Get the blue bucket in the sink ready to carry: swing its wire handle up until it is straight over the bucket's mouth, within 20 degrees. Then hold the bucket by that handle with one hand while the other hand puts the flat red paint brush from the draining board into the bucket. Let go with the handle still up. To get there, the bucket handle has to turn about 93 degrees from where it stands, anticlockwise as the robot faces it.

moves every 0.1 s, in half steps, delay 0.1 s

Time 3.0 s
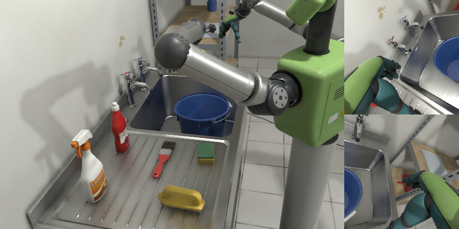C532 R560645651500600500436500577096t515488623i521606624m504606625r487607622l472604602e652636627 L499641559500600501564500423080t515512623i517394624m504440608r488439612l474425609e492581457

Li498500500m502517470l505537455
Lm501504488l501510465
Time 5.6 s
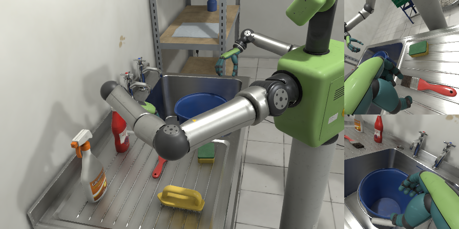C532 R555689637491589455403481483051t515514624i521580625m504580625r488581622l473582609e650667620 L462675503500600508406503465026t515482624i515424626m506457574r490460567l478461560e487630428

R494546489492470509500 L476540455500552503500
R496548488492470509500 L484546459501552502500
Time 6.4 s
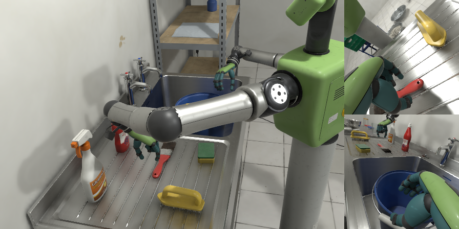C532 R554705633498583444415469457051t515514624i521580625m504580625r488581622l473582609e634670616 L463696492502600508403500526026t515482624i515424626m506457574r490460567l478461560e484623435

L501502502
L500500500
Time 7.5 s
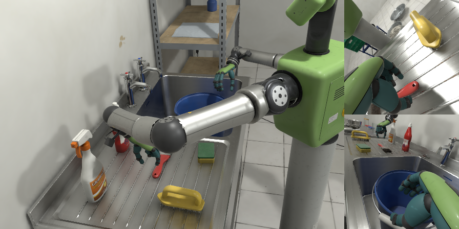C532 R554705633498583444415470457051t515514624i521580625m504580625r488581622l473582609e634670616 L462698488502599513403499523026t515482624i515424626m506457574r490460567l478461560e487632428

L508520501508500497500e510556487
L508520511508504497500e508552497
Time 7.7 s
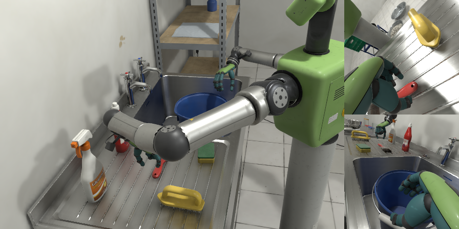C532 R554705633498583444415470457051t515514624i521580625m504580625r488581622l473582609e634670616 L463700487503599516403500523026t515482624i515424626m506457574r490460567l478461560e489638426

L509518516508504497500e504544502
L508514517506504498500e504538505
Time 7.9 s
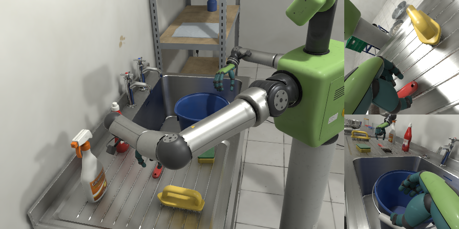C532 R555705633498583444415470457051t515514624i521580625m504580625r488581622l473582609e634670616 L464703489505598519403500524026t515482624i515424626m506457574r490460567l478461560e489643426

L507510512504502499500e502526503
L503504508
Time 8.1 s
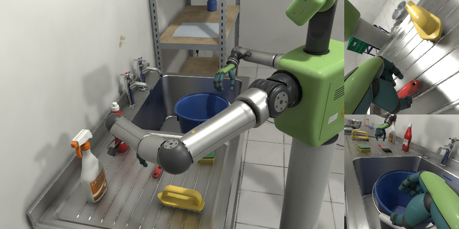C532 R554705633498583444415470457051t515514624i521580625m504580625r488581622l473582609e634670616 L465704491506597522403500525026t515482624i515424626m506457574r490460567l478461560e489646427

hold
hold
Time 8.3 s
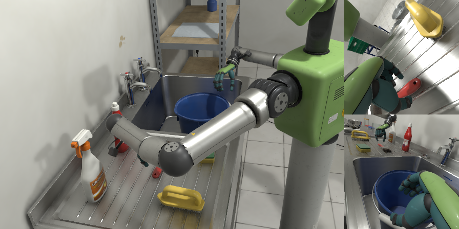C532 R554705633498583444415470457051t515514624i521580625m504580625r488581622l473582609e634670616 L465704491506597522403500525026t515482624i515424626m506457574r490460567l478461560e489647427

R502520499500498500500 L504508499
R504542495 L507516500500502500500
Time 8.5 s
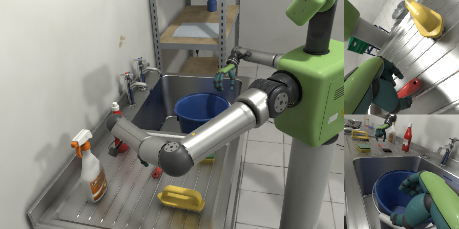C532 R554706633498583444415469457051t515514624i521580625m504580625r488581622l473582609e633670616 L465704491506597522403500525026t515482624i515424626m506457574r490460567l478461560e490647427

R503556490500498500500 L507520500
R503560490 L506518501
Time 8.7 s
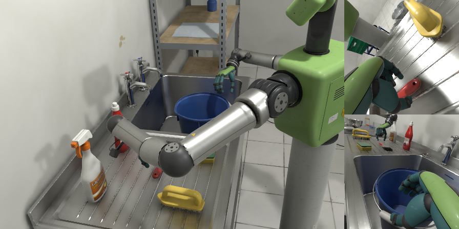C532 R555711632499583444415470456051t515514624i521580625m504580625r488581622l473582609e632672614 L466707491506597522403500526026t515482624i515424626m506457574r490460567l478461560e490648427

R502558489500498500500 L504518502
R502554486 L502516503
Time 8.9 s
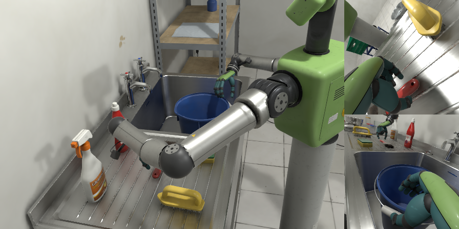C532 R555718631499583444416469456051t515514624i521580625m504580625r488581622l473582609e631674613 L467709491506597522404500526026t515482624i515424626m506457574r490460567l478461560e490649427

R498544484 L502512503
R494536479 L501512502
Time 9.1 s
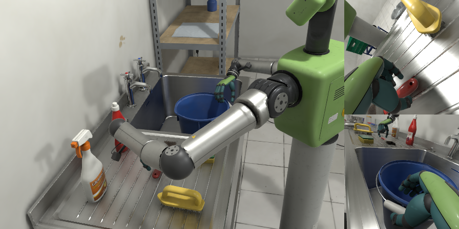C532 R555724630500583444416469455051t515514624i521580625m504580625r488581622l473582609e630676611 L467710492506597522403500526026t515482624i515424626m506457574r490460567l478461560e490650427

R495528476 L501512502
R495524476 L502512503
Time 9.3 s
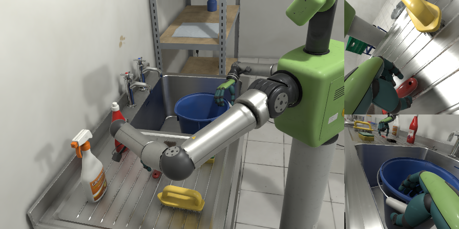C532 R554728626500583444416469455051t515514624i521580625m504580625r488581622l473582609e630678610 L467712492506597522403500526026t515482624i515424626m506457574r490460567l478461560e490652427

R492516479 L501510504
R490510480e506506498 L500510503
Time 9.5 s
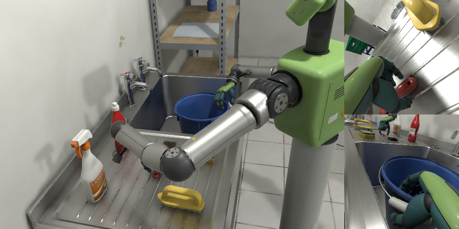C532 R554730625500583444416470455051t515514624i521580625m504580625r488581622l473582609e631680609 L467713492506597522403500526026t515482624i515424626m506457574r490460567l478461560e490653428

L500508500
R500500497 Li500501500
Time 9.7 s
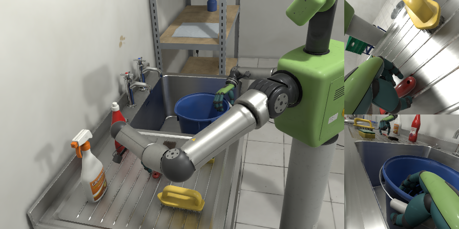C532 R553730623500583444416470455051t515514624i521580625m504580625r488581622l473582609e631680609 L467713492506597522404500526026t515482624i515424625m506457575r490460567l478461560e490653428

Lt500500501
hold
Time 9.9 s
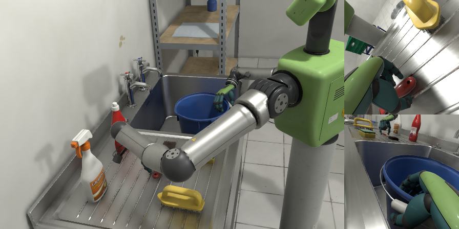C532 R553730623500583444416470455051t515514624i521580625m504580625r488581622l473582609e632680609 L467713492506597522404500526026t515482624i515424625m506457575r490460567l478461560e490653428

Rt500503500i500497500m500497500r500497500l500497500 Lt500498501i500503500
R497488500t500505500i500495500m500495500r500495500l500494500 L500504500t500495500i500506500
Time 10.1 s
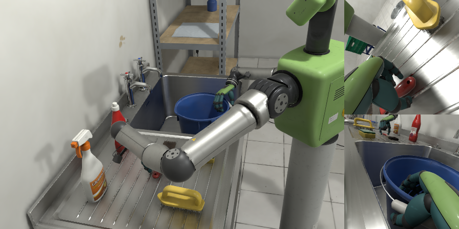C532 R553730623500583444416470455051t515514624i521580625m504580625r488581622l473582609e632680609 L467713492506597522403500526026t515481625i515424626m506457575r490460567l478461560e490653428

R494474499i500495500m500495500r500495500 L500500500t500495500
R494460499t500499500i500495500m500495500r500495500l500495500 L503500500t500494500i500506500
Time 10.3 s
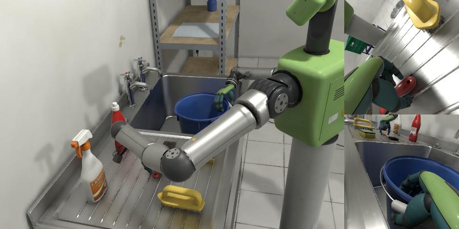C532 R553729623500583444416470455045t515516624i521576625m504577625r488577622l473578609e633680610 L467713492505597522403499526022t515479625i515427626m506457574r490460567l478461560e490653428

R494452499501502502500t500499500i500495500m500495500r500495500l500495500 Lt500495500i500506500
R488444501506508505500i500495500m500495500r500495500l500495500 Lt500495500i500506500
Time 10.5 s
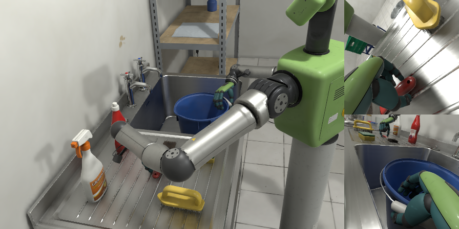C532 R552724622499583444416469455043t515516624i521573625m504574625r488574622l473575609e635679611 L467713492506597522403500526017t515476625i515431626m506457574r490460567l478461560e490653428

R480440503512514509500i500495500m500495500r500495500l500495500 Lt500499500i500502500
R470438507520524513500i500495500m500495500r500495500l500495500 Lt501495499i501505499m500500499r500500499l501500499
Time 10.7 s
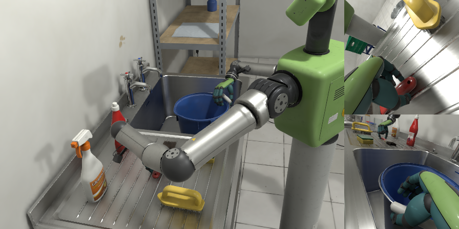C532 R550718623495585447415469458041t515514624i521570625m504570625r488571622l473572609e639679612 L467713492506597522403500526016t515475625i515432626m506457574r490460567l478461560e490653428

R460436510526534518500i500495500m500495500r500495500l500495500 Lt501490497i501509497m500500497r500500497l501500497
R454434509530538523500i500495500m500495500r500495500l500495500e554502505 L500500500t501487497i501512497
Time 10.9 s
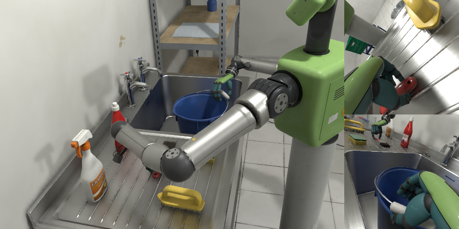C532 R546711624486589456412468464038t515514624i521567626m504567625r488568622l472569609e644680612 L467713492506597522403500526015t515475625i515433626m506457574r490460566l479461559e490653428

R450438507530538523500i500494500m500495500r500495500l500495500 Lm500500497r500500497l501500497
R444442502527536522500i500494500m500495500r500495500l500495500 Li502512497m500500497r500500497l501500497
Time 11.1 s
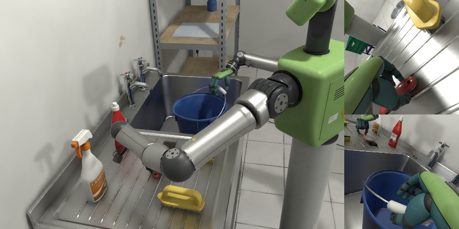C532 R541704626473591469411464473034t515515624i521564626m504564625r488564622l472565609e649680613 L467713492506597522403500526014t515474624i515433625m506457572r490460564l479461557e490653428

R443452498522528519500i500494500m500495500r500495500l500495500 L500496500m500500497r500500497
R441460492514520512500i500494500m500495500r500495500l500495500 L500478503497498500500m500500497r500500497l500500498e493472500
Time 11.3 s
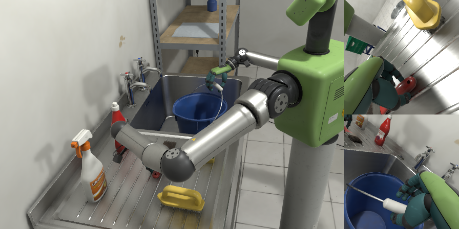C532 R534698626463591482411459481030t515515624i521560626m504561625r488561622l472562609e649680613 L467713492506597522403500526014t515474624i515433626m506456570r490460562l479461555e490653428

R445470487506510505500i500494500m500495500r500494500l500495500 L500458507496496501500m500500497r500500497l500500498e487450500
R447478483i500494500m500495500r500494500l500495500 L502440513496494501500e490452500
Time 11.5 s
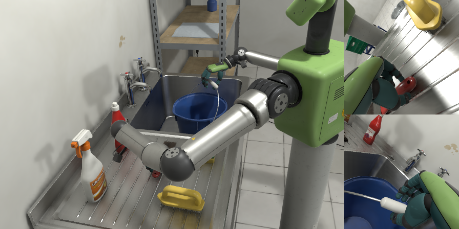C532 R528694625459590488411457484027t515515624i521556626m504558626r488558622l472559609e645679613 L467710493506598521403500525014t515474624i516433626m506456568r490460560l479461554e489647428

R452486483i500495499m500494499r500494500l500495500 L505430516496492501500m500500497r500499497l500499498
R463492488t500506500i500497499m500499499 L505424524494490499500
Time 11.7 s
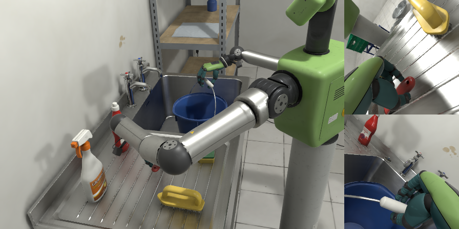C532 R522692624458590489411457485023t515515624i521553626m504554626r488554622l472556609e641678613 L468703494505598519403500523014t515474624i516433626m506456566r490460559l479461553e488643428

R472496489t500512499i500496498m500499499 L506422531492488499500e490510517
R484498495501500502500t501515498i500495498m500498499 L509424538490486500500t502488497m500499498r499499499l500499499e487524530
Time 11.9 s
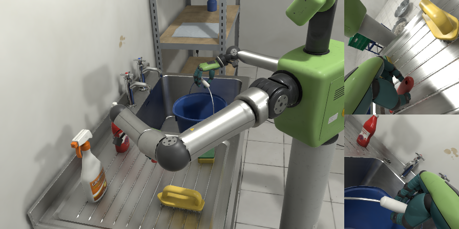C532 R519691622458590489411457485018t515518624i521550625m504553625r488552622l472554609e638677613 L468694497504599517402501519014t514474624i516433625m506456565r490459557l479460552e487644429

Rt501514498i499495498m500497499 L511424547488484501500e481528542
Rt500508499i499496499m500497500r500496500l500495500 L514430555486482501500e477522552
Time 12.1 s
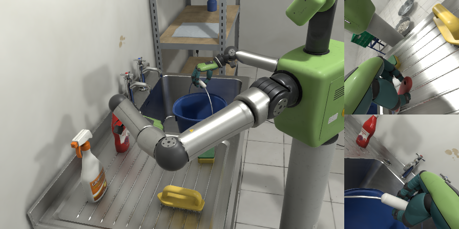C532 R517691622458590489411457484007t516527623i521547624m504552624r488551622l472554609e637677612 L469686501503599513401501513014t515474624i516433625m506456564r490459557l478459551e485647434

Rt500506499i500497500m500498500l501499500 L512438556486482501500r500498499l500499500e475502554
Rt500507499i500495499m500498500l502498499 L513440560486482501500e474486555
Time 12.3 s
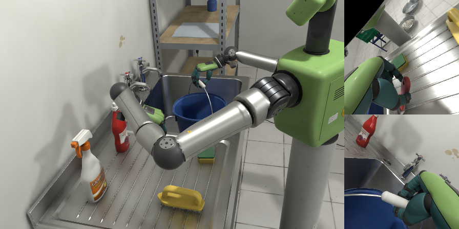C532 R517691622458590489411457484005t516528623i520546624m504550624r487550622l471552610e637678612 L471679507502600507400502506014t515474624i516433625m506455563r490459557l478459551e483648440

Rr500498499l503498499 L516442568486480501500e473482560
Rt500510498i499492497m500497500r500498499l502499499 L518446574486478501500e475482566
